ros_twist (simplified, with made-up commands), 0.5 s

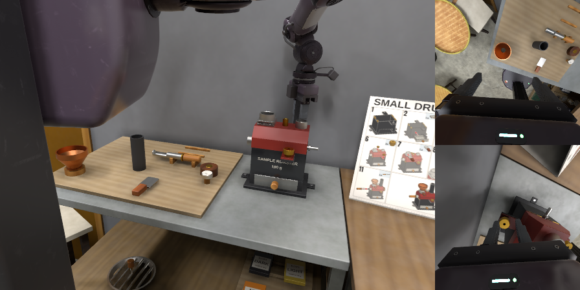R 583 -453 174, 0 0 -100, -97 -23 0, 34. L 461 211 353, 0 0 -100, 0 -100 0, 110. Base. Camera -336 -255 439, 93 6 -36, 7 -100 2

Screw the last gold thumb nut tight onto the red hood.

right_twist: {linear: {x: 0.008, y: 0.014, z: -0.035}, angular: {x: 0.00, y: -0.01, z: 0.00}}
right_gripper: {position: 0.034}
left_twist: {linear: {x: 0.001, y: 0.001, z: -0.001}, angular: {x: 0.00, y: 0.00, z: 0.00}}
left_gripper: {position: 0.110}
cmd_vel: {linear: {x: 0.000, y: 0.000}, angular: {z: 0.000}}
